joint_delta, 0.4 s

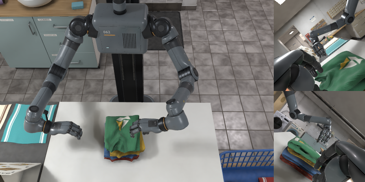R joints 29 31 2 79 102 -93 -71, 581 -192 111, 2 57 -82, 3 82 57, 10, tips 16 33 123, 25 60 125, 6 60 124, -14 61 121. L joints 34 36 -11 91 98 -84 -56, 584 120 161, 2 -42 -91, -3 91 -42, 41, tips 17 -18 123, 26 -75 125, 6 -76 124, -15 -76 121. Torso joints 718. Base. Camera 1189 177 1284, -60 -6 -80, -6 100 -3

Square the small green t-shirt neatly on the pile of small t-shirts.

R500500500500500500500501t500500500i500501500m500500500r500500500 L464492541469545491438499t500500500i500500500m500500500r500500500
